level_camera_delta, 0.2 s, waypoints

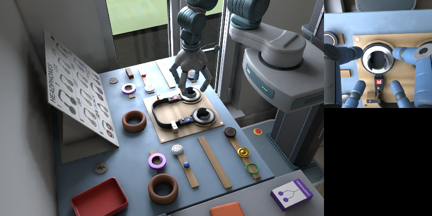R 69 705 842, 0 100 1, -48 0 -88, 79, tips 0 -49 158, 49 0 157, 0 49 157, -48 0 157. Camera 768, -4 70 71, 100 5 0

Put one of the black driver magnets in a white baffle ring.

R500500500500500500518t500487503i520500502m500513503r480500503
